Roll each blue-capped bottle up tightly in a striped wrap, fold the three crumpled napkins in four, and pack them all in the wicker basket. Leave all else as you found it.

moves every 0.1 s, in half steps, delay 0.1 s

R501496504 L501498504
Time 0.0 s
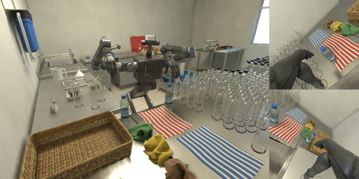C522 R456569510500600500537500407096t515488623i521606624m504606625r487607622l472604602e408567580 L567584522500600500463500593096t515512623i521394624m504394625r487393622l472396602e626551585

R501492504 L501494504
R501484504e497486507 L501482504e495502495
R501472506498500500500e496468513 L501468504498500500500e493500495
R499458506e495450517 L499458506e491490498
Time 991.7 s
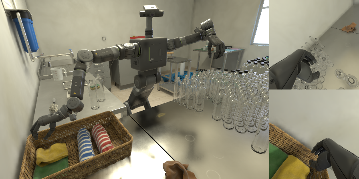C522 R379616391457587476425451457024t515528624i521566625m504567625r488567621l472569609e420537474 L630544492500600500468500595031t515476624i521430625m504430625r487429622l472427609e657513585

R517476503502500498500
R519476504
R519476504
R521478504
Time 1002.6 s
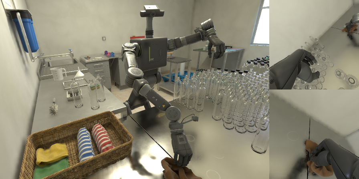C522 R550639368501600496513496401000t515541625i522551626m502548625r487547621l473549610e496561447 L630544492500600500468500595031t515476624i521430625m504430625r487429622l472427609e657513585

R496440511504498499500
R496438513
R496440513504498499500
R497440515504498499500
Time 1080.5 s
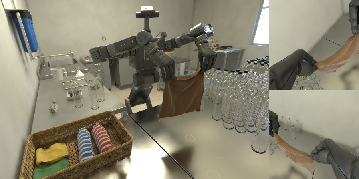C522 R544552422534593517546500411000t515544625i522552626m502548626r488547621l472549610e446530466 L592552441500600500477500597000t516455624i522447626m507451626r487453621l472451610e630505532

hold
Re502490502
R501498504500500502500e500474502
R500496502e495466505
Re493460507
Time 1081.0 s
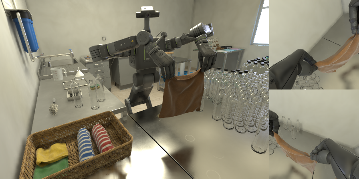C522 R544552422533593517546500411000t515544625i522552626m502548626r488547621l472549610e445527466 L592552441500600500477500597000t516455624i522447626m507451626r487453621l472451610e630505532

Re497460507
Re496458509
Re500460508
Re498458511
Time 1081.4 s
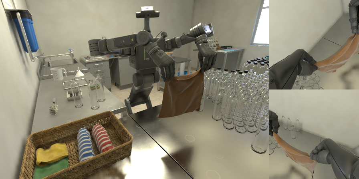C522 R543552422533593517546500411000t515544625i522552626m502548626r488547621l472549610e444519467 L592552441500600500477500597000t516455624i522447626m507451626r487453621l472451610e630505532

hold
hold
hold
hold
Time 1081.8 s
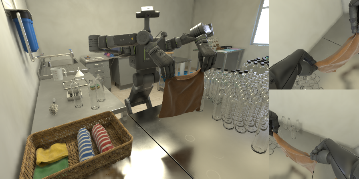C522 R543552422533593517546500411000t515544625i522552626m502548626r488547621l472549610e444514469 L592552441500600500477500597000t516455624i522447626m507451626r487453621l472451610e630505532

hold
R502504502 L502502502
R504510497 L504508497
R505520493498498502500e509500496 L507516493
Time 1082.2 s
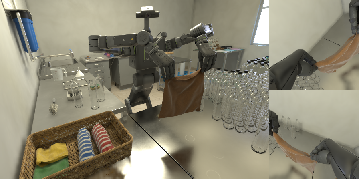C522 R544553422533593517546500411000t515544625i522552626m502548626r488547621l472549610e444514468 L592552441500600500477500597000t516455624i522447626m507451626r487453621l472451610e630505532

R506526489 L506522491
R507530486 L508526488
R507534486498500502500 L509528486
R507536486496498503500 L509528486
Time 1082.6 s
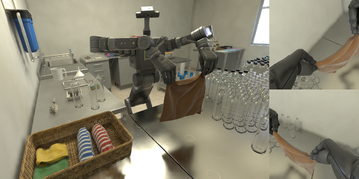C522 R545558419532593517547500412000t515544625i522552626m502548626r488547621l472549610e446515467 L593557438500600500477500597000t516455624i522447626m507451626r487453621l472451610e629508531

R507536486496498503500 L507528486
R507536484498498502500 L509528486
R507536484499500504500 L509528486
R507536484 L509528486
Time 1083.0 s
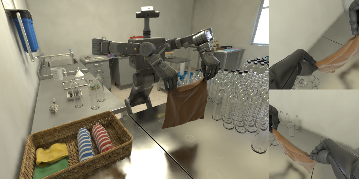C522 R546566415530594516548500412000t515544625i522552626m502548626r488547621l472549610e449518466 L595563434500600500477500597000t516455624i522447626m507451626r487453621l472451610e629512528

R507534484496498503500 L509530486
R505534487 L507526486
R506528489498498502500 L506524489
R504522491e515504495 L504516491e490504490
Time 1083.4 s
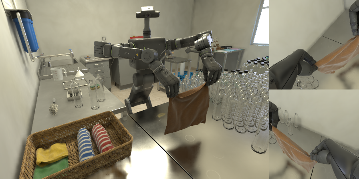C522 R547574411528595516549500413000t515544625i522552626m502548626r488547621l472549610e452522464 L596569431500600500477500597000t516455624i522447626m507451626r487453621l472451610e628516526

R505514495498500502500 L505512495e493502493
R504506499 Le495500495
hold
L501498504
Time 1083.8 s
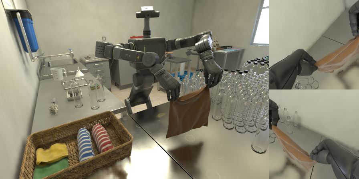C522 R547577410527595515549500413000t515544625i522552626m502548626r488547621l472549610e454522463 L597572429500600500477500597000t516455624i522447626m507451626r487453621l472451610e626517525

hold
hold
hold
hold
